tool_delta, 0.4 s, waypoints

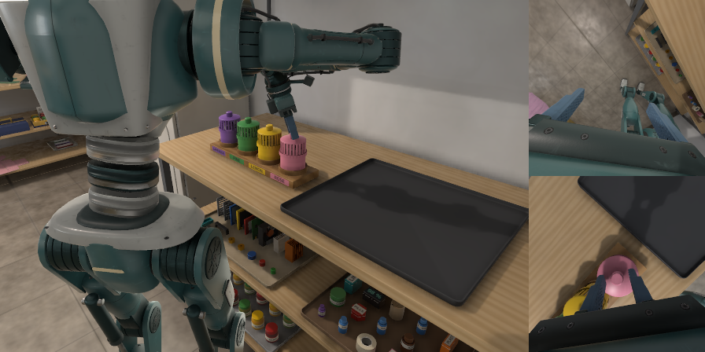R 76 351 976, 30 95 4, 12 0 -99, 41. L -510 245 976, 0 100 0, 99 0 -17, 110. Base. Camera 502, -1 45 89, 100 2 0

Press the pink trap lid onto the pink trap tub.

R495497424500500500500 L500500500 B500500500
